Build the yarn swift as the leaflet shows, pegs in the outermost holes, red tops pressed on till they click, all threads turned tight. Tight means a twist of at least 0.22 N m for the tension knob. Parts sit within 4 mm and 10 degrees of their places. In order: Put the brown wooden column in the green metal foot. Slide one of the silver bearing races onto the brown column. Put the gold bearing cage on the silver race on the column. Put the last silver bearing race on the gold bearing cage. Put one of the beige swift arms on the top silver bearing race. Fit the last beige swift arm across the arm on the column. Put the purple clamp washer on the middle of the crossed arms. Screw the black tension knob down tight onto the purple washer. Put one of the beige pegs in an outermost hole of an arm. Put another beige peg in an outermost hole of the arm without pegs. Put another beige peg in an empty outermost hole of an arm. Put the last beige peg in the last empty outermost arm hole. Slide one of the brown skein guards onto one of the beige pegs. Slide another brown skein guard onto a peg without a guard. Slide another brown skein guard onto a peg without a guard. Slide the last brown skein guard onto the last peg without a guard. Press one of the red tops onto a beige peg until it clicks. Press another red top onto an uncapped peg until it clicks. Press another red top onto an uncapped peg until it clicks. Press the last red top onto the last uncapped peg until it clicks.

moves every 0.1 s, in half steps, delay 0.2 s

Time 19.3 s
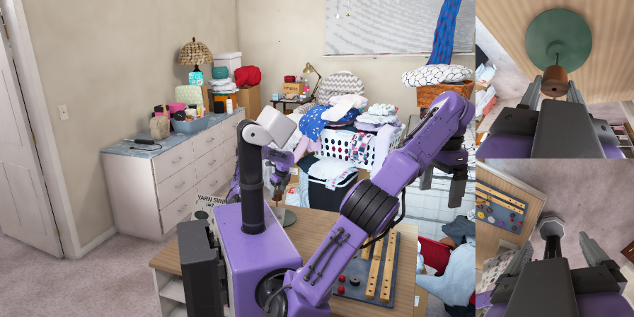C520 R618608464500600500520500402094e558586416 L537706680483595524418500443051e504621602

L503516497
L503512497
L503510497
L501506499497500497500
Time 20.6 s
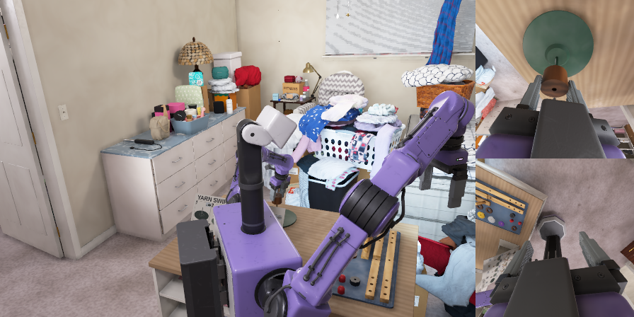C520 R618608464500600500520500402094e558586416 L536711681485596522418500443051e504625603

L500554500
L500556500
L500556500
L500552500
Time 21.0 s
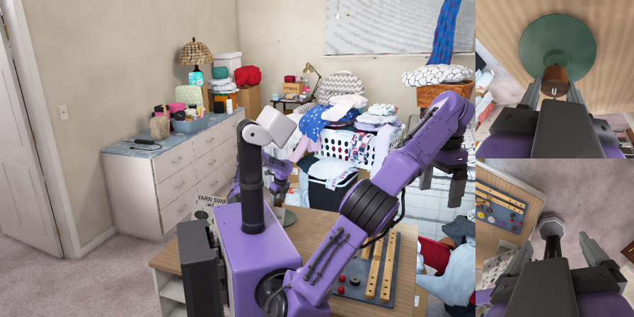C520 R619608464500600500520500402094e558586416 L536721681486597520418500443051e505630605

L500538500
L501520501
hold
L501500499
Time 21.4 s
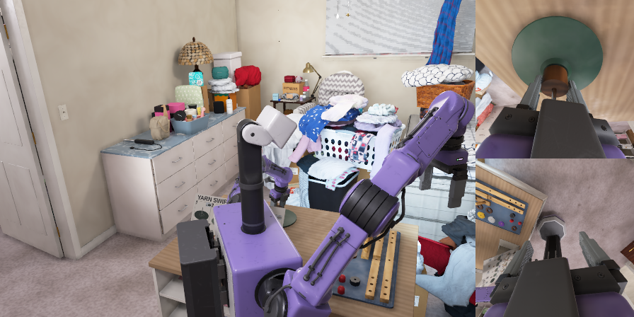C520 R619608464500600500520500402094e558586416 L536728681486597520418500443051e507635606

hold
hold
L500500500500500500510
hold
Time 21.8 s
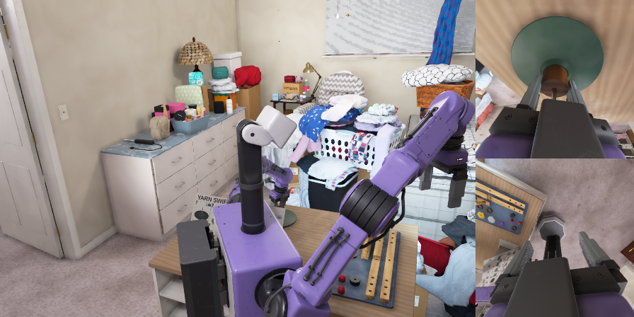C520 R618608464500600500520500402094e558586416 L536728681486597521418500443051e507635606

L500500500
hold
L501496499
L503476494500502500500
L509452487500504500500
